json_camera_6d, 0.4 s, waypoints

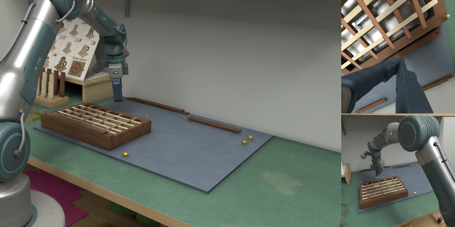R -197 -54 1413, 2 91 42, -13 -42 90, 0. Base. Camera 506, 6 -95 -32
{"arm": {"position": [-0.197, -0.054, 1.413], "rotation": [-0.992, 0.070, -0.107, -0.126, -0.418, 0.899], "gripper": 0.000}, "base": [0.000, 0.000, 0.000]}

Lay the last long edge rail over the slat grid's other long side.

{"arm": {"position": [-0.118, -0.085, 1.520], "rotation": [-0.826, 0.399, -0.397, -0.549, -0.411, 0.728], "gripper": 0.000}, "base": [0.000, 0.000, 0.000]}
